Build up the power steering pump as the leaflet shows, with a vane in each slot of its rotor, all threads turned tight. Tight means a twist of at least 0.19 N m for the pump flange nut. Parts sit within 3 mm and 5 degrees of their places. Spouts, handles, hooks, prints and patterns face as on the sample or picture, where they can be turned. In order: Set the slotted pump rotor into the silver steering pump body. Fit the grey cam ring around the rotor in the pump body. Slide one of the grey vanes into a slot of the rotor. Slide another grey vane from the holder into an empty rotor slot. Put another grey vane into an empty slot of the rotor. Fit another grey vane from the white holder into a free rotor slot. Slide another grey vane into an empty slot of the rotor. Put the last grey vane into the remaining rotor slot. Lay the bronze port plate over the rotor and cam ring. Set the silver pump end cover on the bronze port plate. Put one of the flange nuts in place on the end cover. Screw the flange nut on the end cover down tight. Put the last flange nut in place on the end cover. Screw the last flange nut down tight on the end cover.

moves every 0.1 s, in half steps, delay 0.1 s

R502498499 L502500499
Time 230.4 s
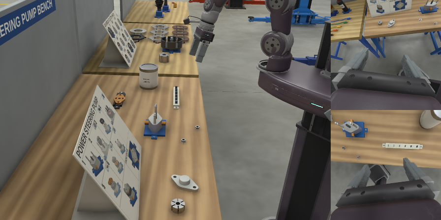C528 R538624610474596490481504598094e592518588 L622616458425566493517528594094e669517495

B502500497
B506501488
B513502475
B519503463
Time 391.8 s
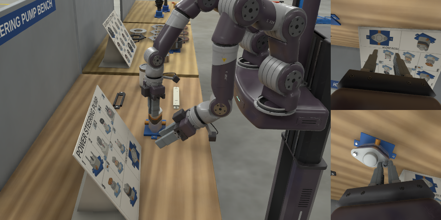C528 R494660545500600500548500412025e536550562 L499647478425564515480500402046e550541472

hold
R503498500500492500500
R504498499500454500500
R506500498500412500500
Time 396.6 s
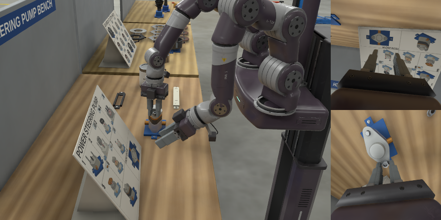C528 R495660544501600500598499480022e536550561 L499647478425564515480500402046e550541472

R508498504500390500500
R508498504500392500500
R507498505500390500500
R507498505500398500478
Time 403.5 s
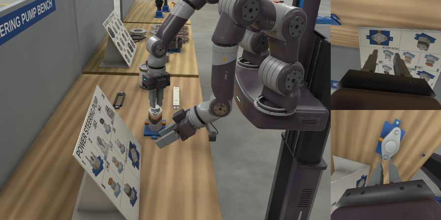C528 R496650544501600500585499552019e541543563 L499646478425564515480500402046e550541472

hold
B500496500
B500486500
B500471500
B500458500
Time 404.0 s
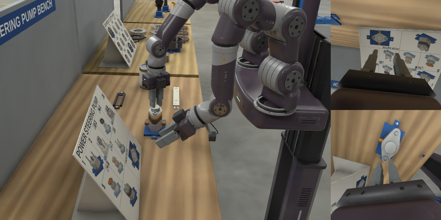C528 R496650546501600501585499552019e541543565 L499647479425564516480501402046e550541475

B500448500
B500444500
B500443500
B500447500
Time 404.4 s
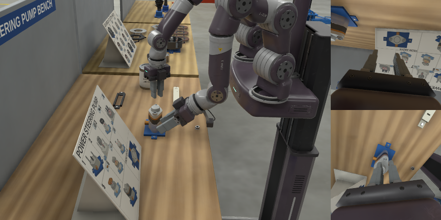C528 R497650569501600500585499552019e542543587 L500646503425564515480500402046e550541497

B500456500
B500468500
B500483500
hold
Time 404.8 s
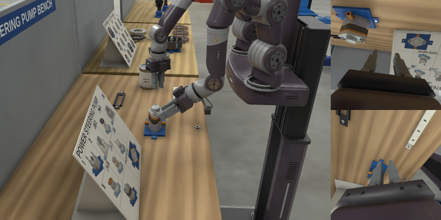C528 R497650589501600500585499552019e542543606 L500646523425564515480499402046e551541516

hold
hold
hold
hold
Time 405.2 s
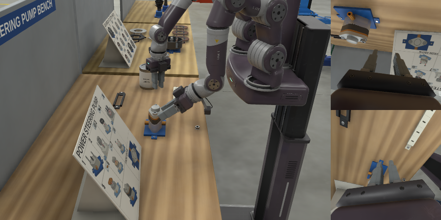C528 R497650588501600501585499552019e542543607 L500647522425564515480500402046e551541517

hold
hold
hold
hold
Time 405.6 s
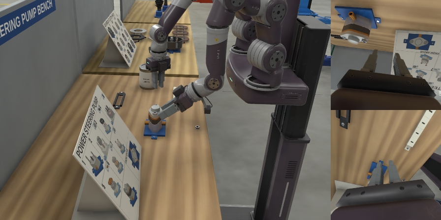C528 R497650590501600500585499552019e542543608 L500646523425564515480500402046e551541517

hold
R512502496
R524506485
R546512468500502500500
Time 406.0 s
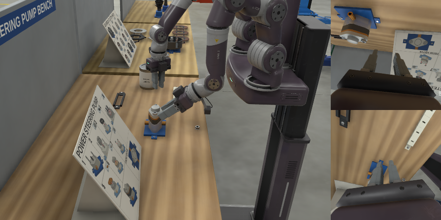C528 R498651588501600500585499552019e543543607 L500647523425564515480500402046e551541517

R563516454500506500513
R575520444498508501500
R582524439498508501500
R583524437499506498500
